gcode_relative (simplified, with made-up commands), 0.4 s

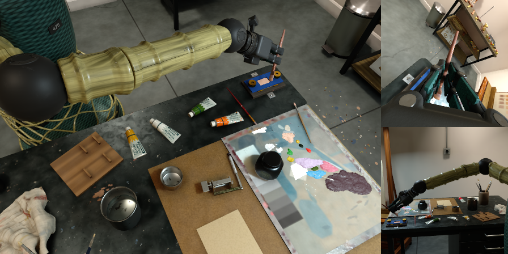R 914 170 818, 53 61 -59, 84 -33 43, 10. Base. Camera 930 -573 1430, -21 52 -83, 92 39 1

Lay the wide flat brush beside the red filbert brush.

G91 G1 X-9.5 Y-19.8 Z-7.6 A-7.3 B6.8 C10.3 S0.0
